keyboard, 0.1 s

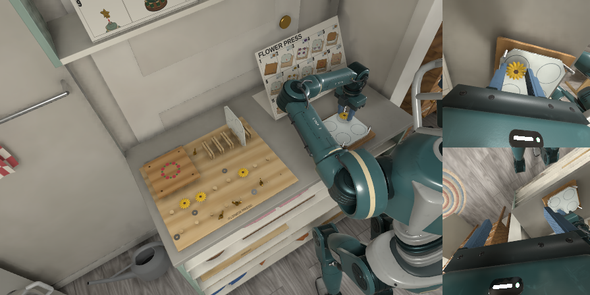R 643 659 696, 0 100 0, -99 0 -16, 110. L 392 923 836, 1 100 -1, 50 -1 -86, 40. Base. Camera 980, -10 79 61, 99 12 0

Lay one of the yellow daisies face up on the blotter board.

L> d1 f3 z15
